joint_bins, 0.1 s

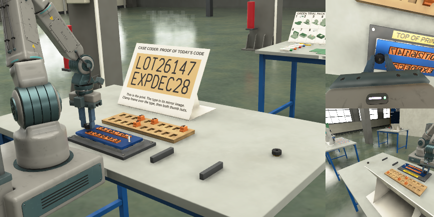R joints -67 27 -47 135 40 32 159, 376 151 50, 1 0 -100, 15 -99 0, 29. Torso joints 539. Base. Camera -599 -918 535, 77 57 -29, 59 -81 -5

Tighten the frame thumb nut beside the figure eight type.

127 129 127 127 127 129 129 101 128 128 128 128
